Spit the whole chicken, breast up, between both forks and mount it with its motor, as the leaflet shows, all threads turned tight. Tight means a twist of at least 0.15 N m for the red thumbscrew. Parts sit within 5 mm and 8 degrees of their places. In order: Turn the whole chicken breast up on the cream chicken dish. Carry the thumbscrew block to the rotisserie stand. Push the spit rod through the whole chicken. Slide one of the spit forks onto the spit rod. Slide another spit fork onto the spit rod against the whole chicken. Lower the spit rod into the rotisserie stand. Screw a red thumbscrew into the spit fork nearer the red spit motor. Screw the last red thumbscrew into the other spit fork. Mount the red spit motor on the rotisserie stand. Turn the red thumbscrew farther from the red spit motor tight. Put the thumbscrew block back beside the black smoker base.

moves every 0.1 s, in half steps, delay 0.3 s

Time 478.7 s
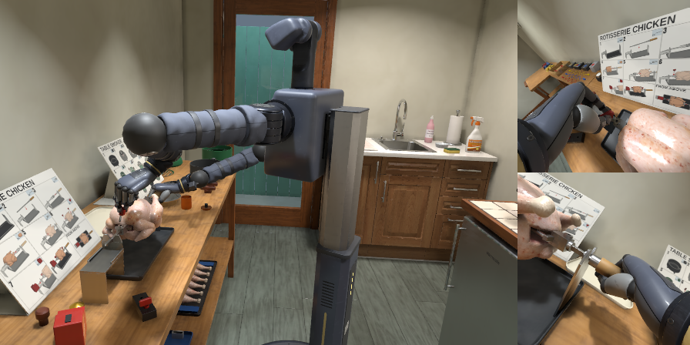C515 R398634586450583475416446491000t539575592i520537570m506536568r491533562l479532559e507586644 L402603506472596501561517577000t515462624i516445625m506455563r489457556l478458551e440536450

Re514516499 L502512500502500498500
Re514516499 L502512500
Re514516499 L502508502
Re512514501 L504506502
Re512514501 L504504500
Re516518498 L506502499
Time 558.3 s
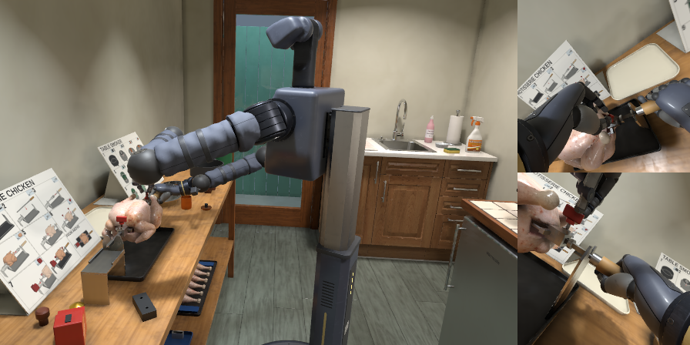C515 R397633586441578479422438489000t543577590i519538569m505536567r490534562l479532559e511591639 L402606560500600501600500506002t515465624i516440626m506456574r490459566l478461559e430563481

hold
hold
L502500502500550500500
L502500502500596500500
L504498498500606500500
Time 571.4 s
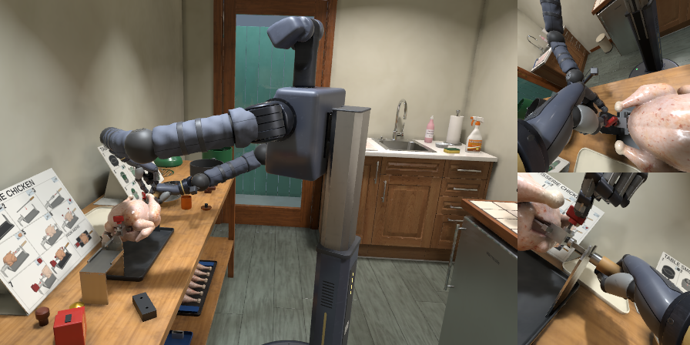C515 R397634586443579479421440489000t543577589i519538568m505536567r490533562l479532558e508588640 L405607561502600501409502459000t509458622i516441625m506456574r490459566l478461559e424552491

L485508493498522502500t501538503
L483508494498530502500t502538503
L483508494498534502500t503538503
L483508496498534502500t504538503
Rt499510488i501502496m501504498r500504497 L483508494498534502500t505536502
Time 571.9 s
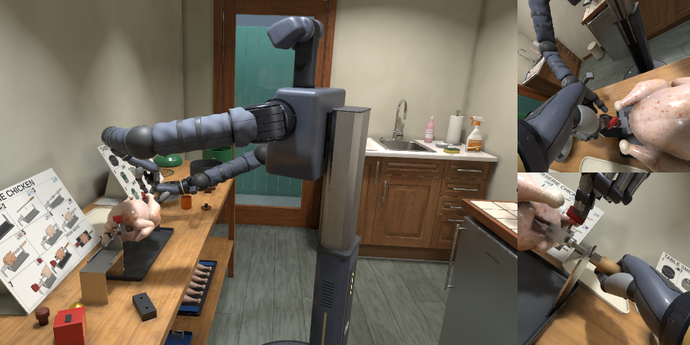C515 R396634586443579479421440489000t543577589i520538568m505536566r490533562l479532558e508588640 L405607561501600501404501473000t511462623i516441625m506456574r490459566l478461559e423550496

Rt500509488i502502495m501504498r501504497 L491506495498536500500t509523500
Rt500509489i502501494m501504498 L500500500498538500500t501481500
Ri502500493 L502500502498534500500t499471499e499490528
Ri502500492 L500500502500524500500t499473498
Rm499504499r499504498 L498500500500516500500t500486497
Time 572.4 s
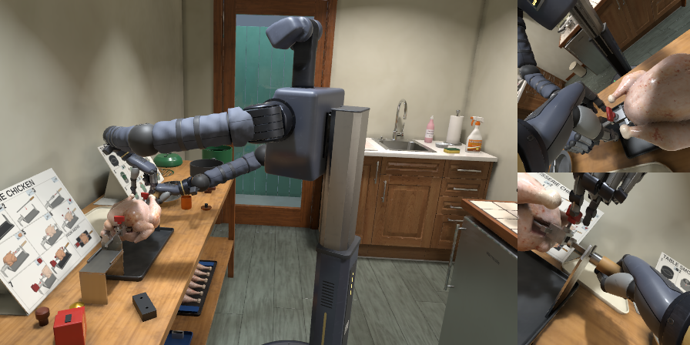C515 R397634586441578480422439489000t545577589i520539569m506536567r491534562l479532559e510590640 L403608560501600500400501506035t516498626i515439626m506456574r490459566l478461559e423550504

L500500500500512500500t501492498i501504499
L500500500500512500500t501493499
L500498500500512500500t501493499i501505499
L500498500500514500500t501492499
L502500500500524500500t501492498i501506498e499486512
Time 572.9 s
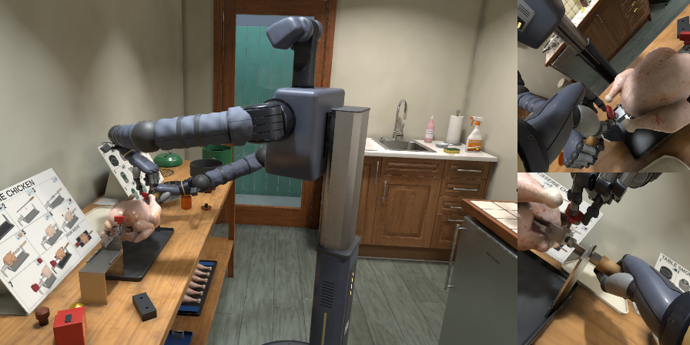C515 R397633586440578480423438489000t546577589i520538569m506537567r491534562l480532559e510591640 L403608560501600500404501528008t514470625i515438626m506456574r490459566l478461559e423548509

L502500500498528500500
L500498500498518500500t502492498i501507499e499486512
Lt502492498i501506499
Lt502491498
Li501507498
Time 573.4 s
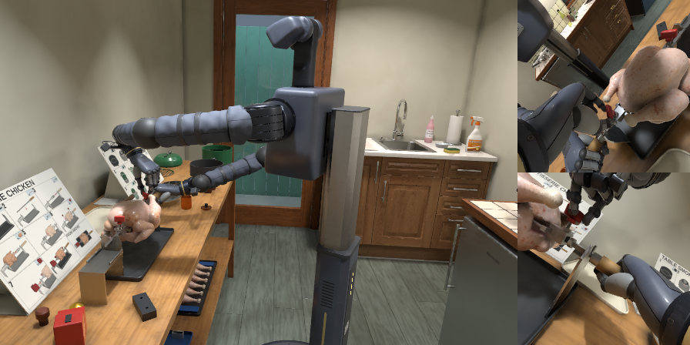C515 R397633586440578480423438489000t546577589i520538569m506537567r491534562l480532559e511591639 L403608560501600500411501545006t514468625i515439626m506456574r490459566l478461559e423546512

L500500498500492502500i501507498
L500500498500464502500t502491497
L502496496500438502500i501507498
L502488496500432502500
L502480498500434500500e498494446
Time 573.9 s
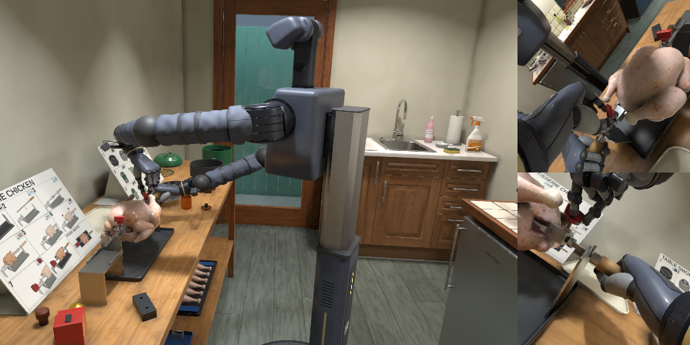C515 R397633586440578480423438489000t546577589i520538569m506537567r491534562l480532559e510591639 L403608560500600500411500545004t515467625i515440626m506456574r490459566l478461559e423545512

L502476500500420500500t505492498e503490427
L502476500500404500500i500502499e508492407
L504486500502398500500i500498500e514498400
L502494502502396500500t499504501i499495501e523498395
L502498504502394500500t498506502
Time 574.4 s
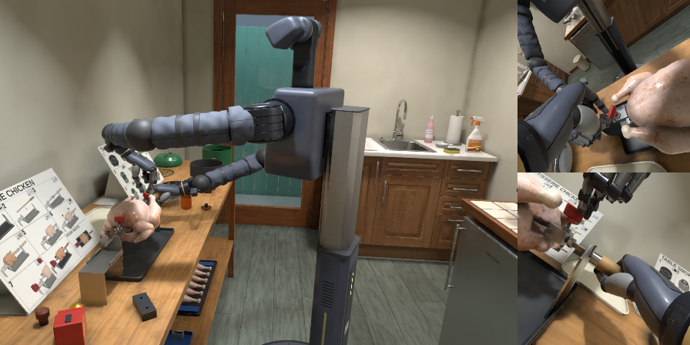C515 R397633586440577480423437489000t546577589i520538569m505537567r491534562l480533559e511592639 L402606560499600499401499484000t514463623i516445624m506456574r490459566l478461559e423546498

L502498504504396500500t498506502
L502496504504404500500e528480425
L502496504502410500500
L500496504502418500500t500501500
L502498504502426500500
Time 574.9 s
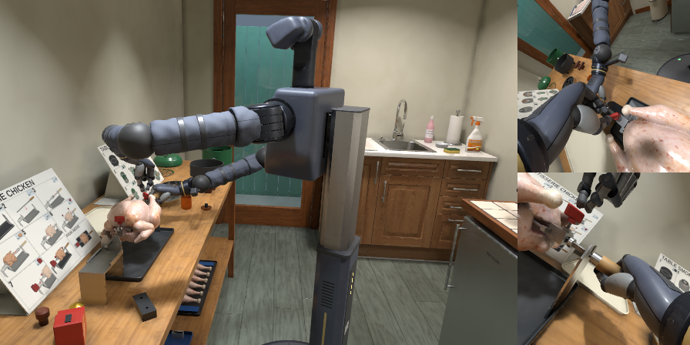C515 R397633586440577480423437489000t546577589i520538569m505537567r491534562l480533559e511591639 L402604560499600499457499410000t515464624i516441625m506456574r490459566l478461559e428545473

L502500504502430500500
L502500504502430500500e507516491
L502500504500426500500e506544497
L498498502500422500500e503556508
L496498502500412500500
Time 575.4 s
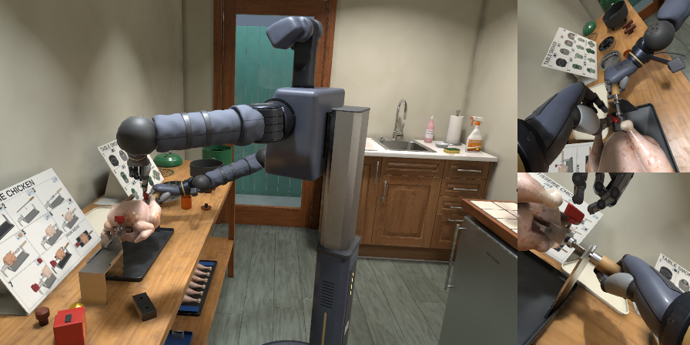C515 R397633586440577480423437489000t546577589i520538569m505537567r491534562l480533559e511591639 L402604560499600500530500405002t515466624i516441625m506456574r490459566l478461559e432539462

L498500502500402500500
L500498504500398502500
L500500504498402502500
L500504502498434500500
L500510502498472500500
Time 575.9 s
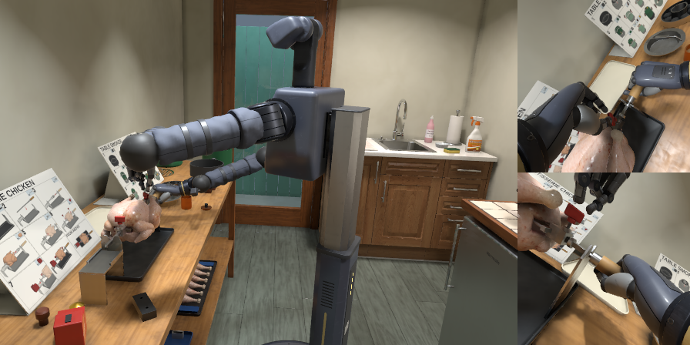C515 R397633586440577480423437489000t546577589i520538569m505537567r491534562l480533559e511591639 L402604560500600500589500454002t515466624i516441625m506456574r490459566l478461559e431550467

L500516500498496500500
L502520502498508500500
L502518502498514500500
L504516502498518498500i500499501
L504516502498514496500i500499501
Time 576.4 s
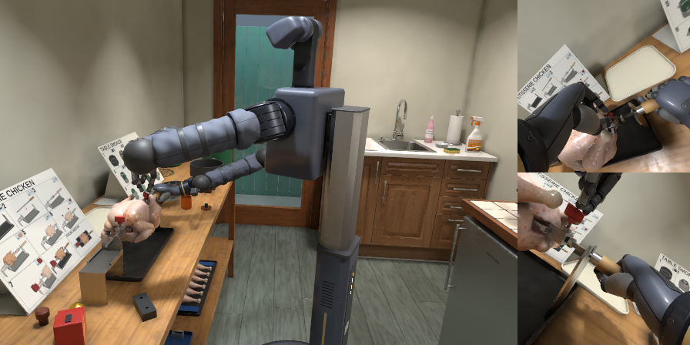C515 R397633586440577480423437489000t546577589i520538569m505537567r491534562l480533559e511591639 L402606560499600501600501501002t515466624i516441625m506456574r490459566l478461559e428556478

Li500499501
hold
Lt499499500
L502500500500508500500i500502499
L502500502500542500500
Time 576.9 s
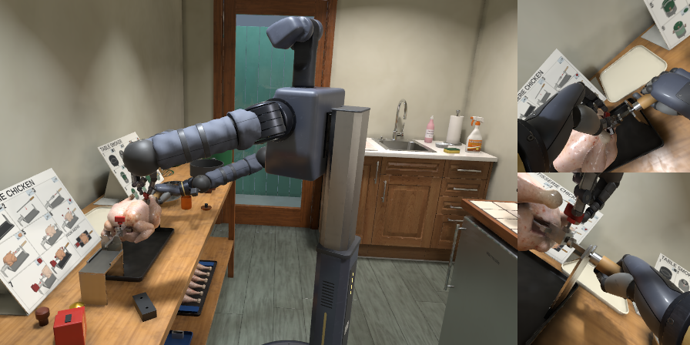C515 R397633586440577480423437489000t546577589i520538569m505537567r491534562l480533559e511592639 L402608560500600500600500490004t516466624i516439626m506456574r490459566l478461559e429556476

L502502502500578500500i500503499
L502500500500594500500
L500498500500596500500e519468448
L498500500500590500500t496500499i500503499e510462465
L498500500502580500500
